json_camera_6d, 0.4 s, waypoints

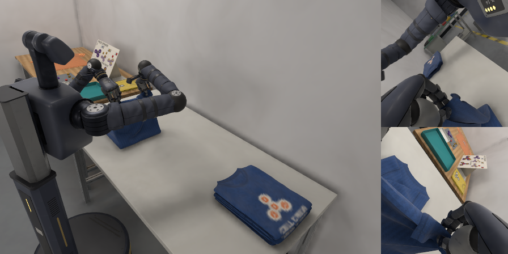R -259 -193 1501, 24 72 65, -63 -39 67, 3, tips 16 41 123, 21 60 125, 4 58 125, -13 55 122, -28 55 109. L -413 -126 1377, 20 87 45, -65 -22 72, 0, tips 15 -43 122, 19 -60 126, 4 -58 125, -12 -53 122, -27 -55 109. Base. Camera 876, 5 -85 -52
{"right": {"position": [-0.259, -0.193, 1.501], "rotation": [-0.735, 0.573, -0.362, -0.634, -0.393, 0.666], "gripper": 0.003, "thumb": [0.016, 0.041, 0.123], "index": [0.021, 0.060, 0.125], "middle": [0.004, 0.058, 0.125], "ring": [-0.013, 0.055, 0.122], "little": [-0.028, 0.055, 0.109]}, "left": {"position": [-0.413, -0.126, 1.377], "rotation": [-0.733, 0.434, -0.524, -0.652, -0.225, 0.725], "gripper": 0.000, "thumb": [0.015, -0.043, 0.122], "index": [0.019, -0.060, 0.126], "middle": [0.004, -0.058, 0.125], "ring": [-0.012, -0.053, 0.122], "little": [-0.027, -0.055, 0.109]}, "base": [0.000, 0.000, 0.000]}

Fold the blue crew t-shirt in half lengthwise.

{"right": {"position": [-0.227, -0.179, 1.480], "rotation": [-0.780, 0.538, -0.320, -0.575, -0.414, 0.706], "gripper": 0.000, "thumb": [0.019, 0.068, 0.109], "index": [0.020, 0.042, 0.118], "middle": [0.004, 0.048, 0.121], "ring": [-0.012, 0.053, 0.121], "little": [-0.027, 0.055, 0.109]}, "left": {"position": [-0.391, -0.117, 1.366], "rotation": [-0.776, 0.405, -0.484, -0.602, -0.246, 0.760], "gripper": 0.000, "thumb": [0.019, -0.069, 0.108], "index": [0.020, -0.040, 0.117], "middle": [0.004, -0.049, 0.121], "ring": [-0.012, -0.053, 0.122], "little": [-0.027, -0.055, 0.109]}, "base": [0.000, 0.000, 0.062]}
